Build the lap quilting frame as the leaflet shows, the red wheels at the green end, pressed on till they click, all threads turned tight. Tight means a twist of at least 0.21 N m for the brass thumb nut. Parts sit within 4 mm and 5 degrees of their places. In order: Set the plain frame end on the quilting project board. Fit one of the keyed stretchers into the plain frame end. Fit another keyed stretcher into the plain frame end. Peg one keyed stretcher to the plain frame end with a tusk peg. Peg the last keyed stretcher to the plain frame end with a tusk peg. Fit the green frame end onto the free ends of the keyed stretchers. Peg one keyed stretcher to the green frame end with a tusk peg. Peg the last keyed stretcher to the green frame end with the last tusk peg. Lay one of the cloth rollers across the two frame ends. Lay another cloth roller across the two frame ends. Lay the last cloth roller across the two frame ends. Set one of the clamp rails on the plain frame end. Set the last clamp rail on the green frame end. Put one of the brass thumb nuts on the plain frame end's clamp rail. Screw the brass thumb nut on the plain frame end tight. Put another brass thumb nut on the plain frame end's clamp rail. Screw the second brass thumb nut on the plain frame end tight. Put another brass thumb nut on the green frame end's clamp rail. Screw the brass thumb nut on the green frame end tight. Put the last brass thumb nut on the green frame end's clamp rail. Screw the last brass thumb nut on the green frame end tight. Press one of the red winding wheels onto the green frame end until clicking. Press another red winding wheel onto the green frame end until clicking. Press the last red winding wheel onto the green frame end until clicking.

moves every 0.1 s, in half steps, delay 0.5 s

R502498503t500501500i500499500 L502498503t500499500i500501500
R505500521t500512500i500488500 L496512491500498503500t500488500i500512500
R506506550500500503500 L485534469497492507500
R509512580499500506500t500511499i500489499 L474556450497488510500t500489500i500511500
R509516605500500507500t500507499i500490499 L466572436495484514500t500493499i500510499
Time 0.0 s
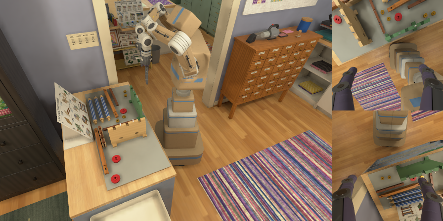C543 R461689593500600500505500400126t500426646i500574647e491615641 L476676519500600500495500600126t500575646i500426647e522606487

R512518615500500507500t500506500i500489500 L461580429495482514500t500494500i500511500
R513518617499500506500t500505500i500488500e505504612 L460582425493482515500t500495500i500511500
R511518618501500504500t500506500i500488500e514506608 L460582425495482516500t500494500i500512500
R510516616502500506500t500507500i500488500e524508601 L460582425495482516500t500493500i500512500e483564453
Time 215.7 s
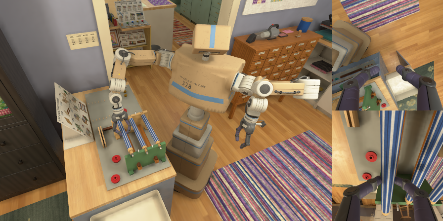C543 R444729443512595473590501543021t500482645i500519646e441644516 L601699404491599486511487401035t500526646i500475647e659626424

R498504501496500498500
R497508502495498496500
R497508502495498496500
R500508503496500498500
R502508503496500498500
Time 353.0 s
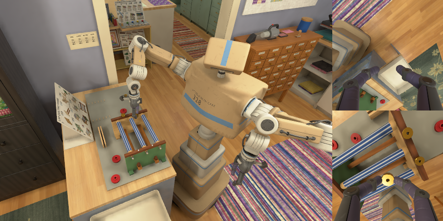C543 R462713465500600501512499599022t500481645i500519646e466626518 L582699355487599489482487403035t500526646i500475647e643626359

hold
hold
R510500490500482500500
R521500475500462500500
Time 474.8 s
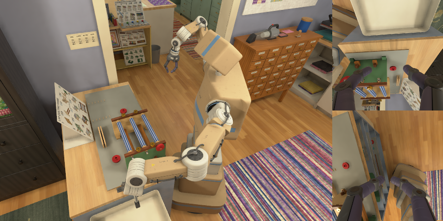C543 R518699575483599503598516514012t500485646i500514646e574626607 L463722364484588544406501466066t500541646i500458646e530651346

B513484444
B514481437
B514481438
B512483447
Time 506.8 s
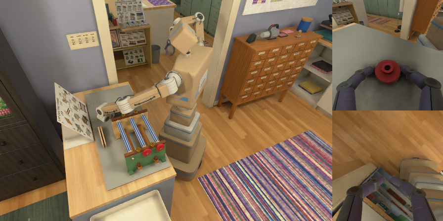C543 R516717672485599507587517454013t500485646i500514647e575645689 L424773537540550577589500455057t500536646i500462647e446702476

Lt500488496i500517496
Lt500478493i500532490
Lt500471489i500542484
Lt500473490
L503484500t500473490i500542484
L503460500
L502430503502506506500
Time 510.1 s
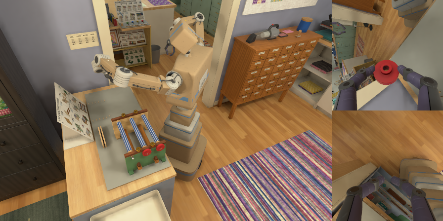C543 R516717672485599507587517454013t500485646i500514647e575645689 L419703557532571563469571436045t500528646i500466646e447654479

B471531570
B470532573
B471531571
B475528564
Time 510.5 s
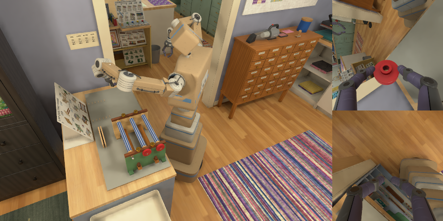C543 R507717660484599506591517463013t500485646i500514647e564645682 L423703535525571566476571433045t500528646i500466646e459654460

B479524554
B484518540
B490512525
B497506511
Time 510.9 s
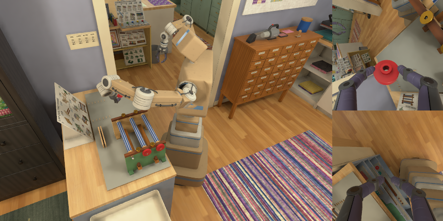C543 R494717632483599503597517483013t500485646i500514647e545645666 L436703493511570570490571430045t500528646i500466646e486654428

B501508513
B503517526
B504528542
B505536555
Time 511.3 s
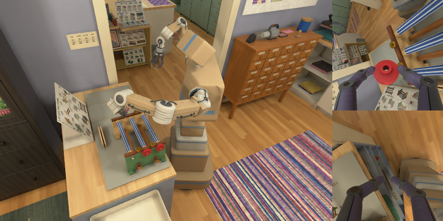C543 R488717614483599501598517495013t500485646i500514647e534645655 L449703469502570571499571430045t500528646i500466646e506654411

B505542564
B505546571
L504496505 B505547573
B505545570
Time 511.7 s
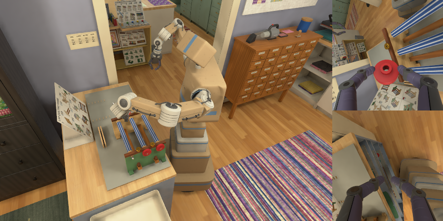C543 R480718603483599498599517502013t500485646i500514647e524645645 L452703455497571570504570429045t500528646i500466646e514654400

B505539561
B504532550
B503524536
B502514518
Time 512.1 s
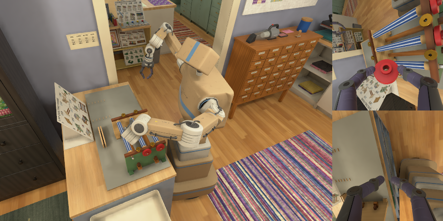C543 R466717565484599496596517522013t500485646i500514647e500645616 L467703415483571569518571432045t500528646i500466646e538654374

hold
hold
hold
hold
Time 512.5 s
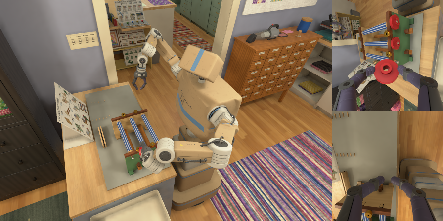C543 R458717535485599494592516536013t500485646i500514647e486645593 L482704387473570566528571435045t500528646i500466646e561654357

hold
R486508481495498496500 L499506506493512510500
R466518460489498491500 L491512511485526521500
R446530443482496486500 L482518516480540527500
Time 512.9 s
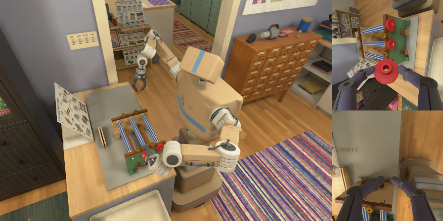C543 R459717534484599493591517537013t500485646i500514647e486645591 L484703386472571565528571435045t500528646i500466646e564654356

R438534431480496482500 L479520515476546532500
R433536428477496482500 L477522516474548536500
R432536423477494482500 L477522516475548538500
R431536422475494483500e443526415 L477522516474550536500
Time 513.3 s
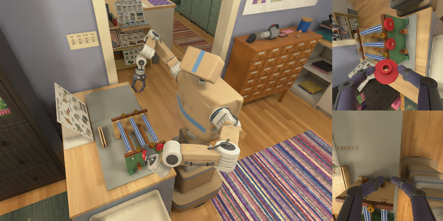C543 R456718531487599491591516537013t500485646i500514647e485645590 L483704386473572564521569431045t500528646i500466646e563654356

R431538422475496483500e446530405 L477522516476550535500
R433536425475496483500 L479522515476552532500
R436538425475496483500 L479522515476552532500
R453536425481496487500 L477522516476554532500
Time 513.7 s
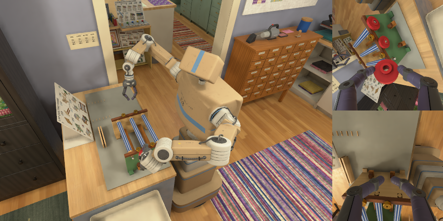C543 R443725516500597477592509538013t500485646i500514647e475649582 L477708389476577560481557420045t500528646i500466646e557651360

R480530431486498491500 L478524518478552531500
R502522442 L480530520478548528500e443524537
R514514458 L480538524482540523500
R515508479498500501500 L487542527491524514500
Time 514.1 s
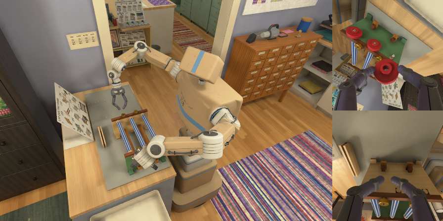C543 R429733500515591462591502541013t500485646i500514647e466655566 L472713391479581554440533427045t500528646i500466646e551649365

L492538523496512508500
L498522514
hold
hold
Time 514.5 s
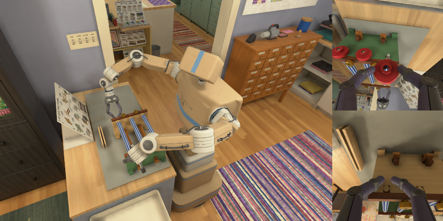C543 R424739485522587455591499542013t500485646i500514647e460663550 L465720396481586548411505454045t500528646i500466646e542649372

hold
R508500501 L507504503
R509500499 L507508503
R510500497 L507512503
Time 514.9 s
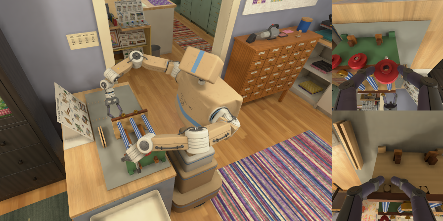C543 R425740484522586455590500543013t500485646i500514647e460664549 L463725399480586547409502459045t500528646i500466646e540652372

R511500495 L506512501
L506512501
R510500497 L506512501
R510500497 L507512503
R510500497 L507512503
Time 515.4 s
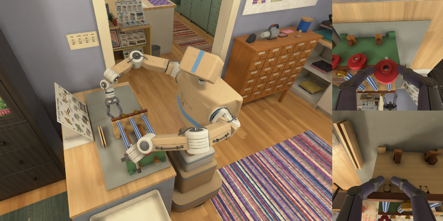C543 R425739484522586455590500543013t500485646i500514647e460664549 L463726399480586547409501459045t500528646i500466646e540652372

L507512503
L506512501
L506510501
L506510501
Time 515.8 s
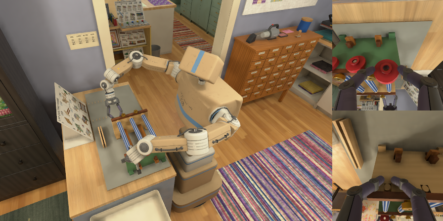C543 R425739483522586455590500543013t500485646i500514647e460664549 L463729399480586547409502459045t500528646i500466646e539654372

L507512503
L507512503
L507512503
L506512501
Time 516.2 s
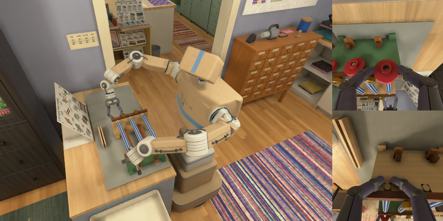C543 R425739482522586455591500543013t500485646i500514647e460664549 L463731399480586547409502459045t500528646i500466646e539655372

L506512501
L504510502
L504510505
L503508508
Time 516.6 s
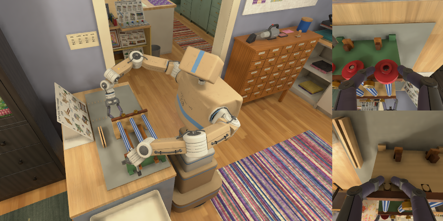C543 R425739482522586455590500543013t500485646i500514647e460664549 L463734399480586547409502459045t500528646i500466646e538656371

L503504510
L501502512
L501500512
L501498512
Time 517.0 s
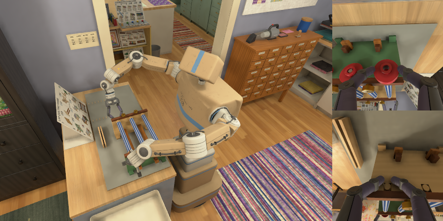C543 R425739482522586455591500543013t500485646i500514647e460664549 L463736400480586547409502459045t500528646i500466646e538658371

L502498513
L501500512
L503500508
hold
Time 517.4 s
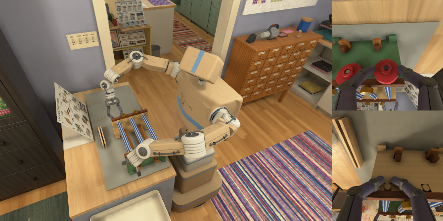C543 R425739483522586455591500543013t500485646i500514647e460664549 L462737402480586547409502459045t500528646i500466646e537659372

L505498504
hold
hold
R510500497 L505500506
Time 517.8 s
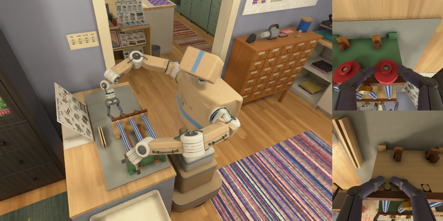C543 R425739483522586455591500543013t500485646i500514647e460664549 L461737404480586547409502459045t500528646i500466646e536659373

R513500493 L503500510t500470489i500545480
R514502492 L501500514t500470488i500546479
R515500489 L499498516
R515500487 L498498518
R518500484 L496498522t500469487i500546480
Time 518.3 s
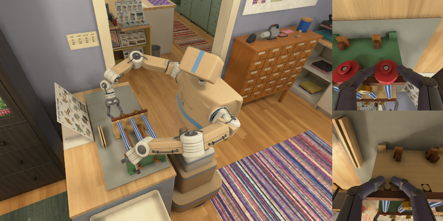C543 R425739482522586455591500543013t500485646i500514647e460664549 L461737404480586547409502459045t500528646i500466646e536659373

R517500483i500499500 L496498525
R519500482 L496498525
Ri500499500
hold
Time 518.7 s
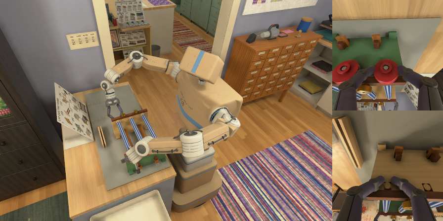C543 R426739482521587455591500542013t500485646i500514647e460663548 L461737404480586547409502458045t500528645i500466646e535659374

R516500488 L500498517
R513500493 L503498510
R510500500 L506500505
R507500507 L509500499
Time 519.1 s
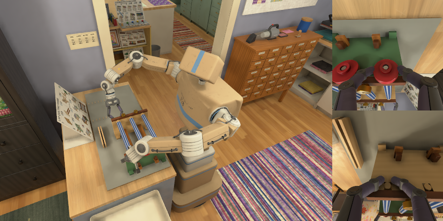C543 R426739482520587456591500541013t500485646i500514646e460663548 L460737405481587546409502458045t500528645i500466646e535659374

R507500510 L509498496
R505500511 L511498495
L509500496
hold
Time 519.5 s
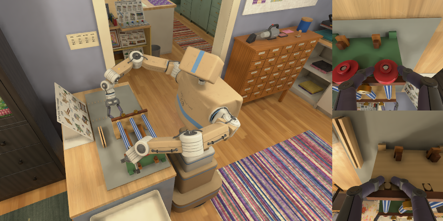C543 R426739482521587455591500542013t500485646i500514647e460663548 L460737404480586547409502459045t500528645i500466646e535659374

hold
Rt500495500i500506500 Lt500476491i500537487
Rt500484500i500516500 Lt500492498i500513498
Lt500501500i500499500
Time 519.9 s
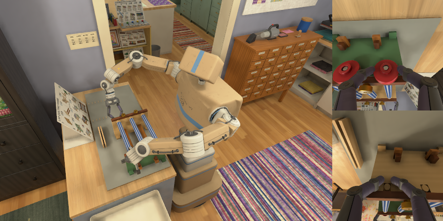C543 R425739483522586455591500543012t500485646i500514647e460664549 L461737404480586547409501459045t500528645i500466646e536659373

Lt500503500i500497500
Lt500505500i500496500
Ri500502500 Lt500512500i500492500
hold
Li500498500
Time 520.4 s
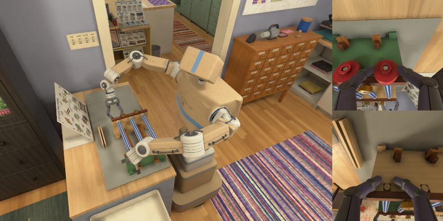C543 R425739483522586455590500543029t500476647i500522647e460664549 L461737404480586547409502459047t500528645i500465647e536659373

R506498505 L506496498t500502501
R502484516 L512480486
R500466530 L518464474
R508456546505502504500 L528452467
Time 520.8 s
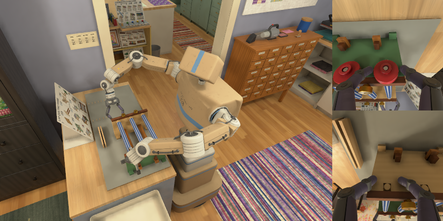C543 R425739483522586455590500543044t500469646i500529647e460664549 L461737403480586547409502459061t500537646i500459647e536659373

R525456558510502507500 L537450463494498499500
R548460574518504514500 L565460460486498498500e529476486
R567466585521504519500 L594470459478496496500e549476472
R576468588524506520500 L612478461475496496500e561476468
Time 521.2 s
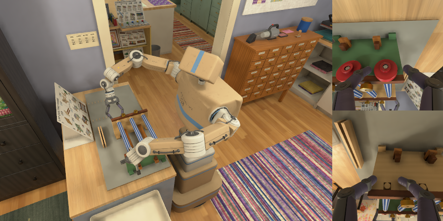C543 R424737485522586455591500542044t500469646i500529647e460663550 L462735401480586547409501459067t500541646i500458647e537658372

R576468588526506518500 L616482463472496496500e562478473
R575470586527504520500 L616484463471496494500
R572470586527504520500 L616484463471496494500
R570472583525504517500 L616482463471496494500
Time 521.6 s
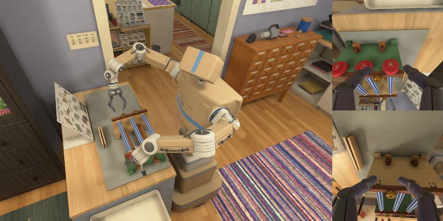C543 R431728501511592463591505540044t500469646i500530647e467653567 L474725392480590539410498457066t500541646i500459647e550649365

R564474575523504515500e531478522 L616484463471496494500
R550480555518504512500 L610484465473494493500
R537484540513502508500 L603486468474496494500
R521492519 L578488475479498495500
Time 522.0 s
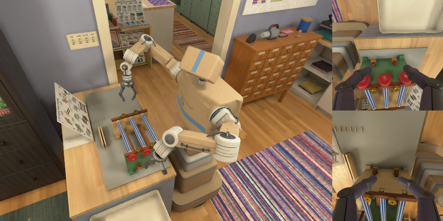C543 R444722517497597477592512538044t500469646i500530647e474649580 L495722385480596522411492456066t500541646i500459647e564645360

R510496507504500499500 L557492483486498495500
L531496492492498496500
hold
hold
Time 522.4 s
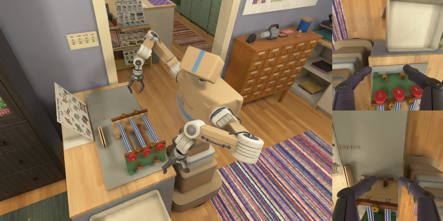C543 R455717532485598491591517537044t500469646i500530647e484646590 L520718376482598500412484455066t500541646i500459647e585643357

hold
hold
hold
hold
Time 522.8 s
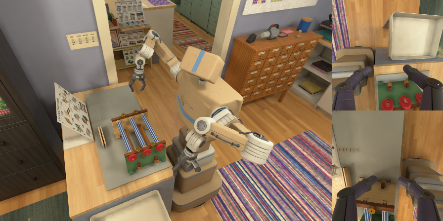C543 R456717533485599493591517538044t500469646i500530647e484645590 L527717373484598493412483455066t500541646i500459647e589643356

hold
hold
hold
hold
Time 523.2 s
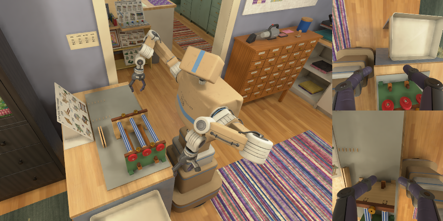C543 R456717533485599493591516538044t500469646i500530647e484645590 L527717373485599493412483455066t500541646i500459647e589643357

hold
hold
hold
hold
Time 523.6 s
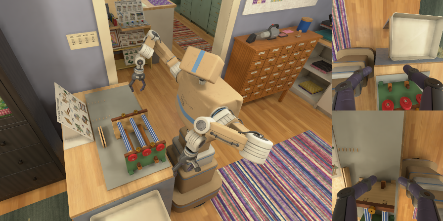C543 R456717533485599493591516538044t500469646i500530647e484645590 L527717373485599493412483455066t500541646i500459647e589643357

done
